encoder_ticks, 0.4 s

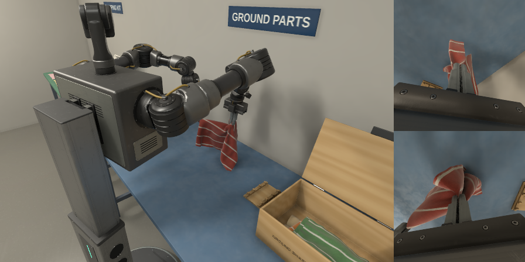R joints 105 18 -120 80 -62 21 -26, 607 -169 225, 0 10 -99, 0 -99 -10, 2. L joints 96 9 -102 87 -67 9 85, 543 8 219, 0 -23 -97, 100 8 -2, 2. Torso joints 866. Base. Camera -370 -711 803, 68 54 -49, 62 -79 -1
3242,2249,685,2959,1345,2285,1755,2,3141,2146,893,3034,1289,2151,3010,2,866,0,0,2048

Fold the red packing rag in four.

3242,2250,685,2964,1345,2279,1757,0,3141,2147,893,3035,1289,2151,3011,0,866,0,0,2048
